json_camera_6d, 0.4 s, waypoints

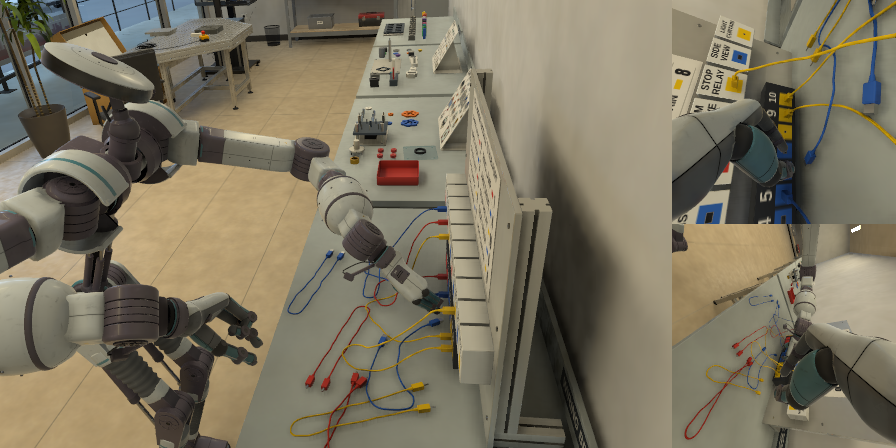R -158 230 992, 69 65 32, 14 -56 82, 8, tips 21 38 153, 23 79 155, 8 54 93. L 250 211 1406, 63 50 59, -47 -37 81, 9, tips 21 -38 153, 24 -79 155, 8 -55 93. Base. Camera 1830, -6 -86 -50
{"right": {"position": [-0.158, 0.230, 0.992], "rotation": [-0.708, 0.522, 0.475, 0.141, -0.556, 0.819], "gripper": 0.008, "thumb": [0.021, 0.038, 0.153], "index": [0.023, 0.079, 0.155], "middle": [0.008, 0.054, 0.093]}, "left": {"position": [0.250, 0.211, 1.406], "rotation": [-0.619, 0.785, 0.000, -0.465, -0.366, 0.806], "gripper": 0.009, "thumb": [0.021, -0.038, 0.153], "index": [0.024, -0.079, 0.155], "middle": [0.008, -0.055, 0.093]}, "base": [0.000, 0.000, 0.000]}

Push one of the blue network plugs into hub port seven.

{"right": {"position": [-0.158, 0.230, 0.992], "rotation": [-0.708, 0.522, 0.475, 0.141, -0.556, 0.819], "gripper": 0.009, "thumb": [0.021, 0.038, 0.154], "index": [0.023, 0.079, 0.155], "middle": [0.008, 0.054, 0.093]}, "left": {"position": [0.253, 0.229, 1.417], "rotation": [-0.608, 0.794, -0.005, -0.486, -0.367, 0.793], "gripper": 0.009, "thumb": [0.021, -0.037, 0.153], "index": [0.023, -0.079, 0.155], "middle": [0.008, -0.055, 0.093]}, "base": [0.000, 0.000, 0.000]}
